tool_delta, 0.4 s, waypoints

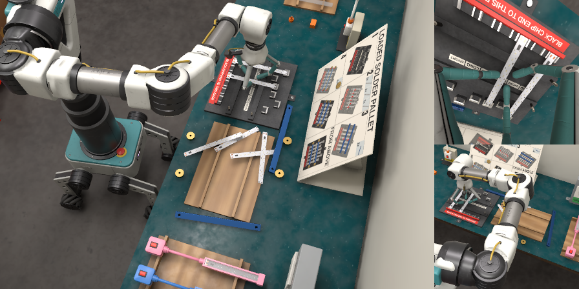R 68 1256 878, -2 100 0, 36 0 93, 29, tips 0 -21 168, 18 10 168, -18 10 167. Base. Camera 1253, -3 89 46, 100 4 0

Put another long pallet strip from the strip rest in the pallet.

R501494481499499498503t500500500i501501500m499501500 B500500500
